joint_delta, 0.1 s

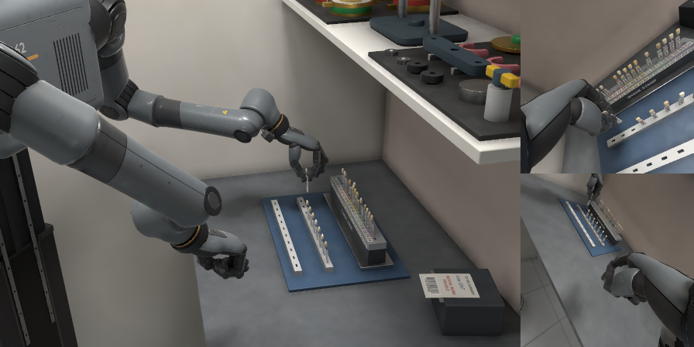R joints 93 47 -120 103 -118 9 -145, 442 -18 158, 1 0 -100, 46 89 0, 0, tips 36 77 95, 30 110 121, 6 41 65, -13 37 59. L joints -25 30 6 111 6 -55 42, 410 500 123, 5 3 -100, -81 -58 -5, 8, tips 23 -40 123, 24 -54 123, 6 -76 125, -15 -76 121. Torso joints 877. Base. Camera 890 -783 804, -38 81 -44, 91 41 -4

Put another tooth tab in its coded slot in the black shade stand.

R501497499498502500500500i500500500m500500500r500500500 L521560538479583487475492t502484493i499512494m500500500r500500500
